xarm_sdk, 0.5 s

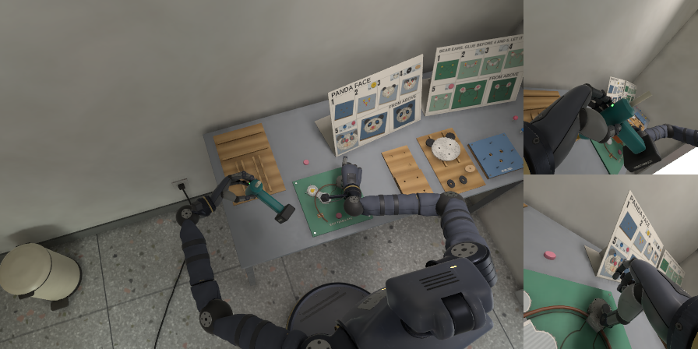R 563 -261 41, 40 -27 -87, 72 -49 49, 35, tips 15 12 112, 15 82 114, 6 43 74, -10 40 66, -21 39 60. L 589 132 294, -52 -83 -19, -82 55 -15, 35, tips 15 -25 124, 21 -75 126, 4 -75 125, -13 -76 121, -28 -71 109. Base. Camera 181 314 1440, 35 -19 -92, -50 -87 -1
right.set_servo_cartesian([563.0, -260.5, 41.1, 151.0, 0.1, 55.9])
right.set_gripper_position(312)
right.move_thumb(14.6, 12.5, 112.3)
right.move_index(15.2, 82.2, 113.6)
right.move_middle(6.3, 43.2, 73.9)
right.move_ring(-9.5, 40.5, 65.8)
right.move_little(-21.4, 38.8, 59.9)
left.set_servo_cartesian([588.6, 131.7, 293.6, -141.5, -76.3, -161.5])
left.set_gripper_position(312)
left.move_thumb(15.3, -24.7, 124.3)
left.move_index(20.9, -74.6, 126.0)
left.move_middle(3.8, -75.3, 125.3)
left.move_ring(-12.8, -75.6, 121.3)
left.move_little(-27.5, -71.1, 109.2)
base.move(0.0, 0.0, 0.0)

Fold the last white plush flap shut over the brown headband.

right.set_servo_cartesian([555.8, -237.1, 74.5, 151.7, 0.3, 69.9])
right.set_gripper_position(319)
right.move_thumb(14.9, 11.1, 112.8)
right.move_middle(6.3, 43.5, 73.3)
right.move_ring(-9.6, 40.5, 65.2)
right.move_little(-21.2, 38.8, 59.9)
left.set_servo_cartesian([588.6, 131.2, 294.0, -141.4, -76.6, -161.6])
left.set_gripper_position(178)
left.move_thumb(20.3, -65.6, 106.3)
left.move_index(21.0, -50.3, 119.6)
left.move_middle(4.4, -64.3, 122.2)
left.move_ring(-12.7, -71.5, 120.9)
left.move_little(-28.4, -69.8, 109.2)
